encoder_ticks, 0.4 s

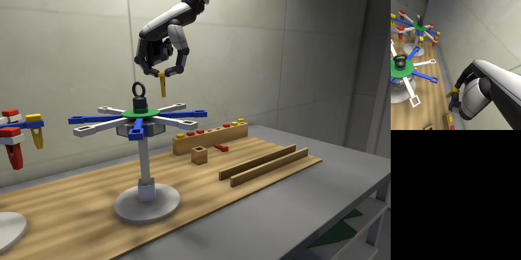R joints -12 35 63 15 71 -84, 737 271 277, 2 1 -100, 43 90 2, 3, tips 24 49 154, 26 83 156, 9 64 89, -14 61 79, -31 59 72. Torso joints 461. Base. Camera 64 407 329, 91 -31 -29, -33 -94 -2
1910,2447,2770,2213,2852,1095,3,24,49,154,26,83,156,9,64,89,-14,61,79,-31,59,72,461,0,0,2048

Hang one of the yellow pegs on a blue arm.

1860,2467,2699,2192,3000,966,0,26,57,151,27,75,153,9,64,89,-14,61,79,-31,59,72,461,0,0,2048
